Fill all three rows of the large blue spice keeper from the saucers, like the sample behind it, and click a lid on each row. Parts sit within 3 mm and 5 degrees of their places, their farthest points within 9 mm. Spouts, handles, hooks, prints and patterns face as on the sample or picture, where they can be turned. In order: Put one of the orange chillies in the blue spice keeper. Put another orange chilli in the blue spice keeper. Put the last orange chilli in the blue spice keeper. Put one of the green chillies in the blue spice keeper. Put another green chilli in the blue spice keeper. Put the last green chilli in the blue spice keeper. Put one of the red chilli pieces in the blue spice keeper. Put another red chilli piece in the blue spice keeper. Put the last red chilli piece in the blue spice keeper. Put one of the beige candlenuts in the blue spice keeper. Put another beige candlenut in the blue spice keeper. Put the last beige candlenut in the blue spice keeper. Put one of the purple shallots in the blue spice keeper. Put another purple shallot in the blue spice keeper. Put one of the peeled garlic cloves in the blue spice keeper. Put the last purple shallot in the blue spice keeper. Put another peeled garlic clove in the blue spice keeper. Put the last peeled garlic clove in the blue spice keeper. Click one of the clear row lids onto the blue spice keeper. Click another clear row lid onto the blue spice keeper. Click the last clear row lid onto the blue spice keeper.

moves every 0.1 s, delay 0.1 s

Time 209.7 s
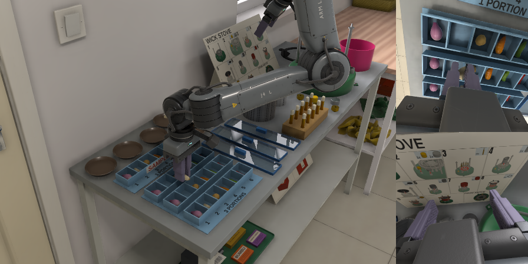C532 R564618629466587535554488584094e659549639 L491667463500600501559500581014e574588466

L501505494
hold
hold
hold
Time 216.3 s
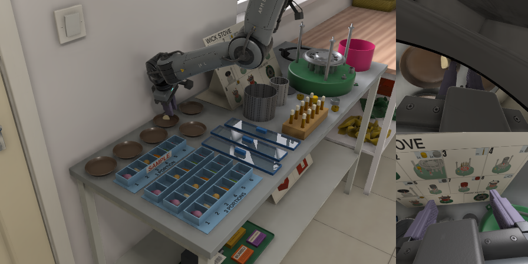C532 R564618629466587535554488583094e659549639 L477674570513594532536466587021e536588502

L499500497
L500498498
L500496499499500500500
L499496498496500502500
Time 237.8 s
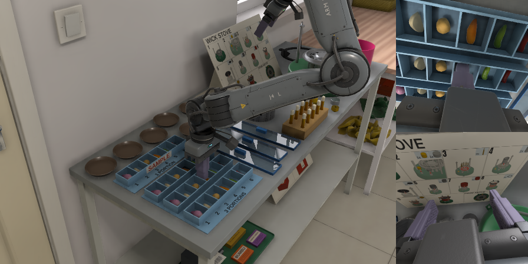C532 R564618629466587535554488583094e659549639 L504675476500600500562500578000e579581449

L500501500
hold
hold
hold
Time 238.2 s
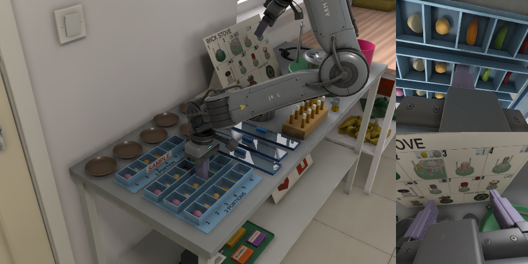C532 R564618629466587535554488583094e659549639 L504676476500600500562500578000e578581449

L500500501500499500500
L501501501500498500500
L501501502500498500500
hold
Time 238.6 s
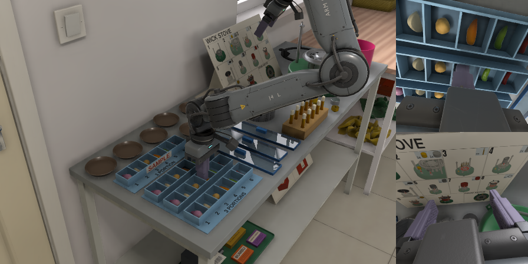C532 R564618629466587535554488583094e659549639 L505676476500600500561500579000e579581449

L500501501500499500500
L500501501
hold
hold
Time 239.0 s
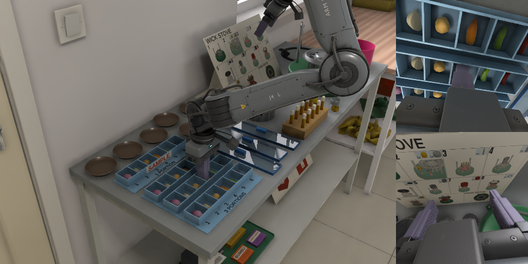C532 R564618629466587535554488583094e659549639 L505676476501600499560500580000e579581449

hold
hold
L500500501
hold
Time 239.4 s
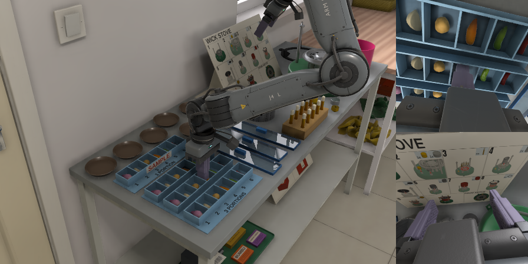C532 R564618629466587535554488583094e659549639 L505676476501600499560500580000e579581449

L500497501
L500493500
L500488500
L500485500
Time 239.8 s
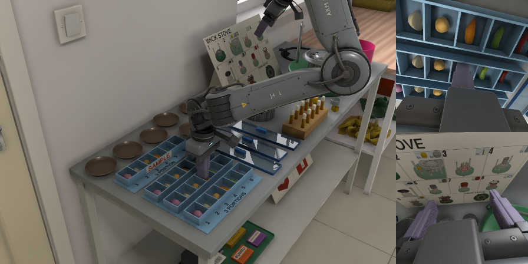C532 R564618629466587535554488583094e659549639 L505673476500600500560500580000e580581451

L500483500
L501484501500500500522
L502487506500499500500
L504491510
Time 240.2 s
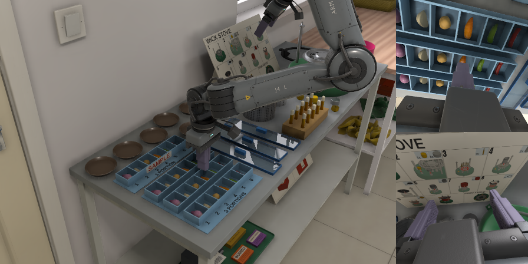C532 R564618629466587535554488583094e659549639 L505666478500600500559500581000e584581455

L506495513500499500500
L507498514500499500500
L505500510
L503501506
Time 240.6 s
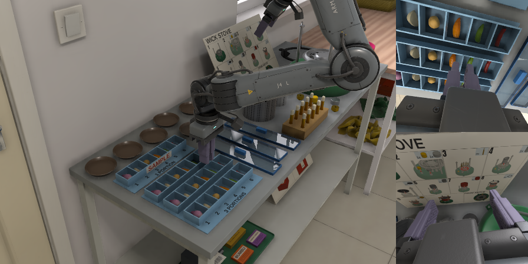C532 R564618629466587535554488583094e659549639 L508664483500600500558500581019e585580454

L501500503
hold
hold
hold
L505499506
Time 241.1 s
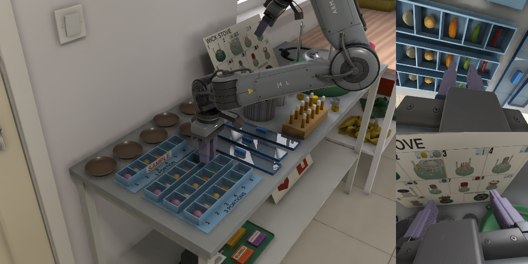C532 R564618629466587535554488583094e659549639 L508665484500600500558500581022e585580453

L513498514
L525498528
L536497541
L543498548500501500500
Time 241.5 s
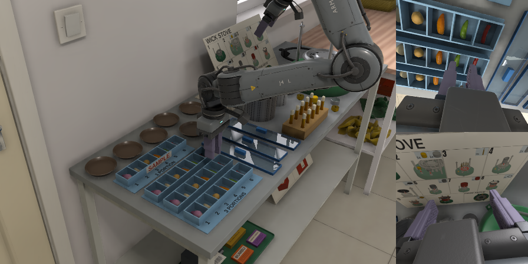C532 R564618629466587535554488583094e659549639 L514664490500600500558500581022e585578446

L542499546
L532500532
L519500519
L508500509
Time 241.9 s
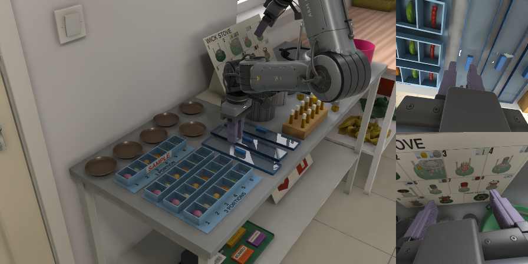C532 R564618629466587535554488583094e659549639 L531663508500600499559501581022e569577432

hold
hold
L501500500
hold
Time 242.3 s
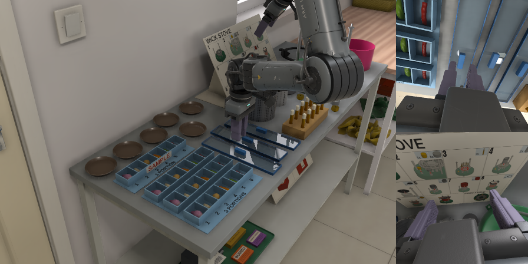C532 R564618629466587535554488583094e659549639 L533663510500600500559500581022e567577433

hold
L501503499500501500500
L502507498
L504514496500502500500
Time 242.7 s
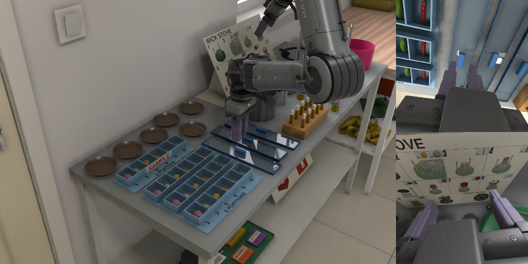C532 R564618629466587535554488583094e659549639 L533664510500600500559500581022e567577432

L505521496
L503524497500501500500
L501523499
L500516500
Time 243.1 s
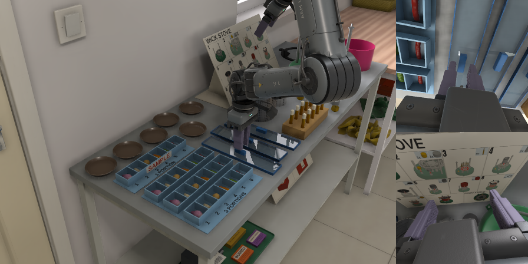C532 R564618629466587535554488583094e659549639 L535672509500600500561500579022e565578433

L500509501
L500504500
L500501500
hold
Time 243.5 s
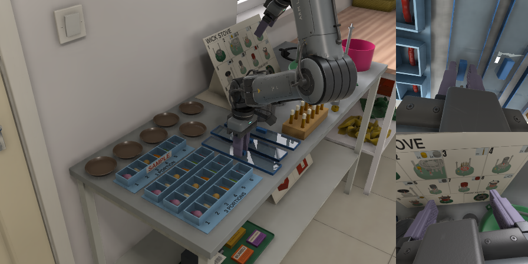C532 R564618629466587535554488583094e659549639 L535677509500600500561500579022e565579435

L500500500500501500478
hold
L500500500500500500500
hold
hold
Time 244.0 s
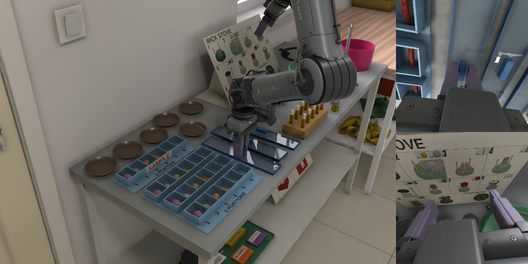C532 R564618629466587535554488583094e659549639 L535677509500600500562500579012e565579435

hold
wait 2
L500496500
L500491500
L500483500
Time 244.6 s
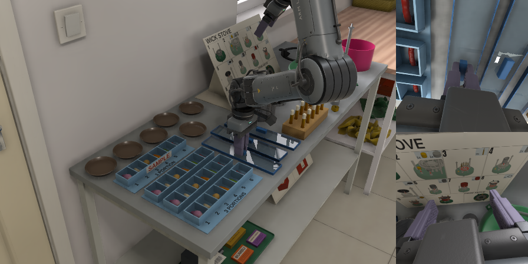C532 R564618629466587535554488583094e659549639 L535676509500600500561500579012e565579435

L500477499500501500500
L498475495500505500500
L495477487500511500500
L491485474499524501500
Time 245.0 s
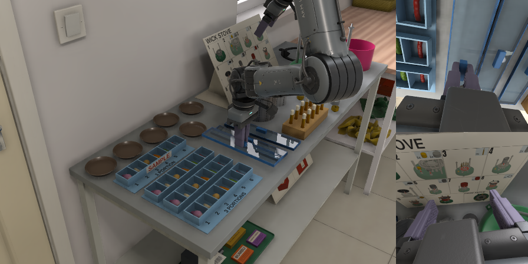C532 R564618629466587535554488583094e659549639 L535667508500600500564500577012e566576431

L487494461499537501500
L482498450499546501500e484477468
L480500444499551501500
L478500442499554501500
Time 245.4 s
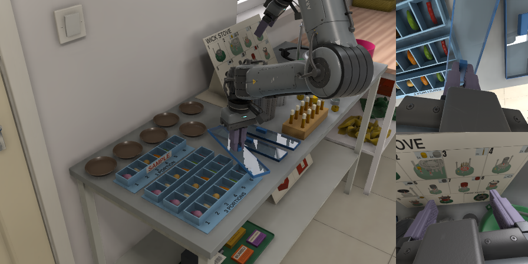C532 R564618629466587535554488584094e659548639 L528663489498600499597502526012e558565415

L480500444499553501500
L483501452500546501500
L487502462501537501500
L491502476500524501500
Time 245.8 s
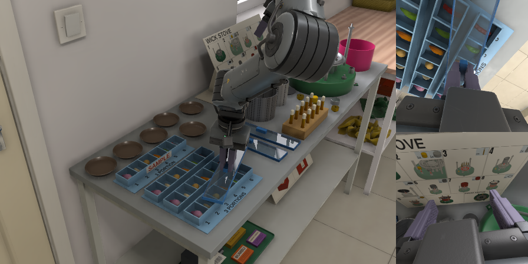C532 R564618629466587535554488584094e659548639 L520663469496600501591504460012e540550404

L496501488500511501500
L499500496500504500500
L500500499500501500500
hold
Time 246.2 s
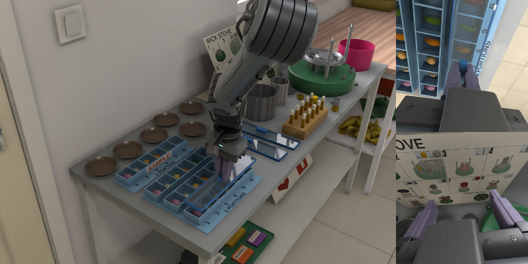C532 R564618629466587535554488583094e659548639 L518664462496600502579505439012e532543401

hold
L500502500500500501500
L500505500501500502500
L500509500502500502500
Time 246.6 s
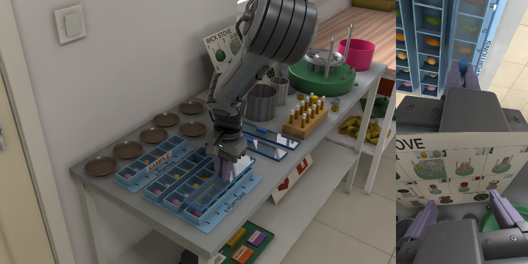C532 R564618629466587535554488583094e659548639 L518664462495600502579505439012e532543401

L500511499502500503500
L500509500501500503500
L500506500501500502500
L498503499
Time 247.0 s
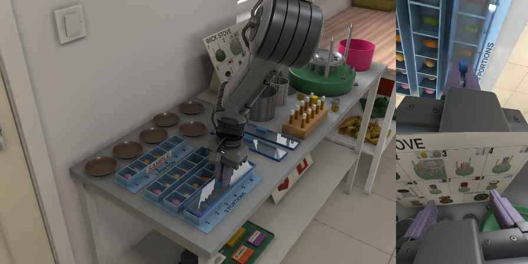C532 R564618629466587535554488583094e659549639 L518668462491599504579510439012e535545402

L498501497
L498500498
L499500499
L499501499
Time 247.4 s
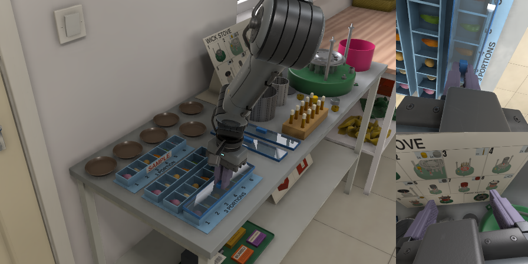C532 R564618629466587535554488583094e659548639 L517669461490599505579511439012e535545402

L500501500501500500500
L500501500
L500501500501500499500
L499501501
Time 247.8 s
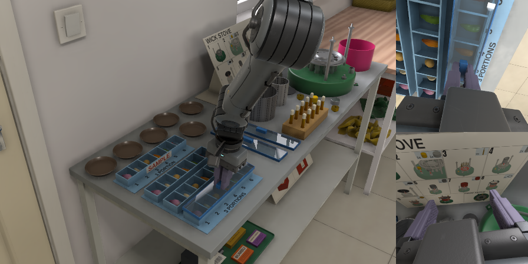C532 R564618629466587535554488583094e659548639 L517670461491599506579511440012e535545402

L497500502
L498500503
L499500502
L499501501498500498500
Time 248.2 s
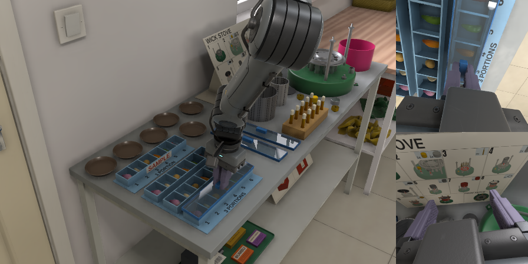C532 R564618629466587535554488583094e659548639 L516670461492599507579511439012e535546402

L499501501496500495500
L500502500496500494500
L500502500496500495500
L500503499497500497500
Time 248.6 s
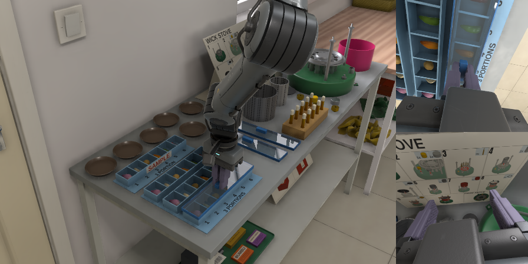C532 R564618629466587535554488583094e659548639 L516670462497600502579504439012e533548404

L500504500
L500505500
L501506499
L500508499
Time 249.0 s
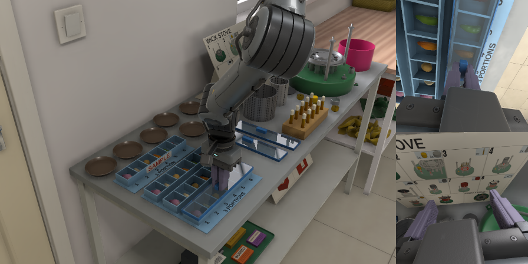C532 R564618629466587535554488583094e659548639 L516671462500600500579500439012e533550405

L500510499
L500510500
L500511500
L500512500
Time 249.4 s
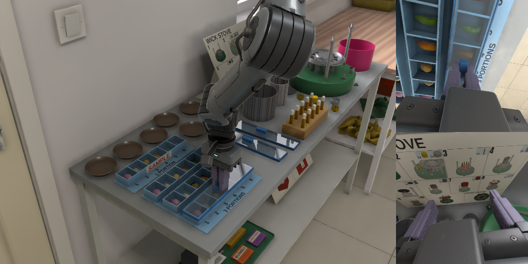C532 R564619628466587535554488583094e659548639 L516672462500600500579500439012e533551405

hold
hold
L500506500
L500502500500500500510
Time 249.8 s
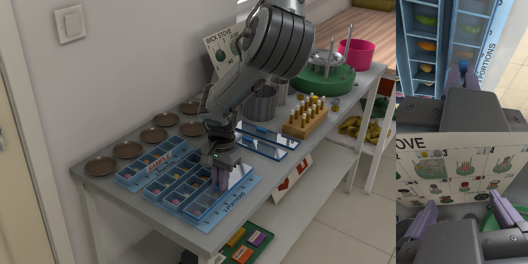C532 R564619629466587535554488583094e659549639 L516672462500600500579500439012e533551405

L500501500
L500500500
hold
hold
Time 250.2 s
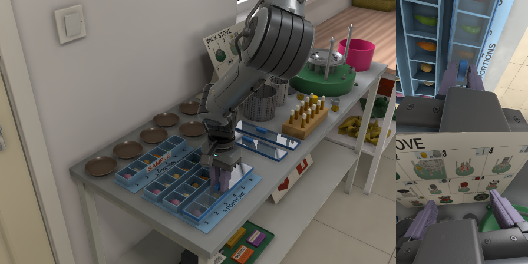C532 R564618629466587535554488583094e659549639 L516672462500600500579500439022e533551405

hold
L500494500
L500488501500499500500
L502481505500496500500
L505479512500492500500
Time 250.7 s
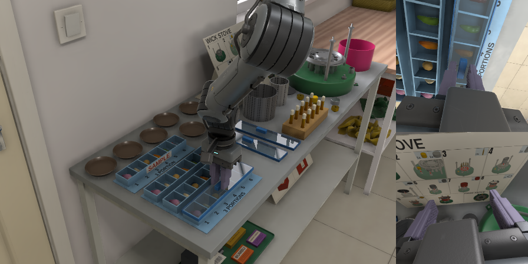C532 R564618629466587535554488583094e659548639 L516668462500600500580500440022e532548404

L510485527500482500500
L516494542500473500500e532533515
L521500556500465500500e546547528
L524501564500459500500e552551539
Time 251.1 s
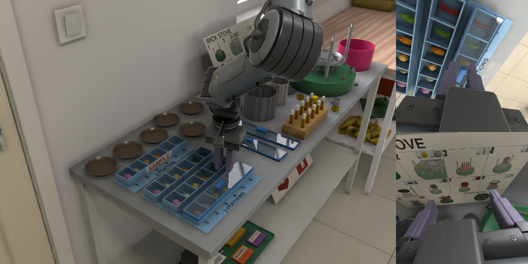C532 R564618629466587535554488583094e659549639 L520662473500600500593500462022e539554406

L524500568500456500500e547546545
L524500568500455500500
L524500567500456500500
L523501562500459500500
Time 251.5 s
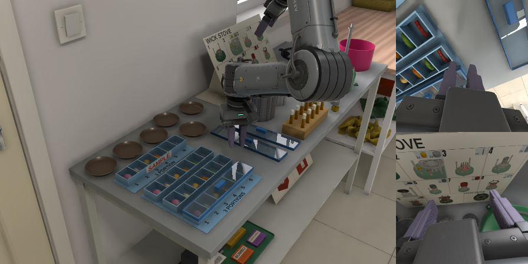C532 R564618629466587535554488583094e659549639 L531663502500600500596500527022e558574424

L519501551500466500500
L514501538500475500500
L509501523500485501500
L504501511501493501500
